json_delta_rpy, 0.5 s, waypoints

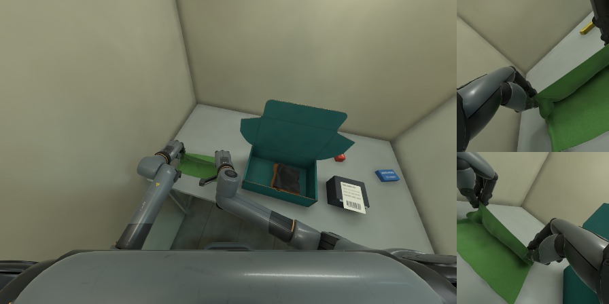R 500 48 65, 35 14 -93, 93 3 35, 0, tips 16 39 125, 24 52 125, 6 50 125, -14 42 56. L 551 229 70, 38 0 -92, -89 26 -37, 0, tips 14 -41 124, 24 -52 125, 6 -51 125, -13 -48 121. Base. Head 0 54. Camera 122 0 678, 58 0 -81, 0 -100 0

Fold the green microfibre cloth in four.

{"right": {"position": {"x": -24.7, "y": 7.1, "z": -19.6}, "rotation": {"roll": 0.1, "pitch": -2.5, "yaw": -1.4}, "thumb": {"thumb_x": 2.2, "thumb_y": 20.9, "thumb_z": -7.8}, "index": {"index_x": -0.9, "index_y": -12.2, "index_z": -4.8}, "middle": {"middle_x": 0.0, "middle_y": -8.7, "middle_z": -4.8}, "ring": {"ring_x": 0.1, "ring_y": 0.0, "ring_z": -0.1}}, "left": {"position": {"x": -24.6, "y": 6.9, "z": -20.5}, "rotation": {"roll": -1.3, "pitch": -1.9, "yaw": -0.5}, "thumb": {"thumb_x": 4.5, "thumb_y": -18.9, "thumb_z": -6.9}, "index": {"index_x": -0.9, "index_y": 12.2, "index_z": -4.8}, "middle": {"middle_x": 0.0, "middle_y": 6.3, "middle_z": -3.3}, "ring": {"ring_x": -0.4, "ring_y": 0.1, "ring_z": 0.0}}}
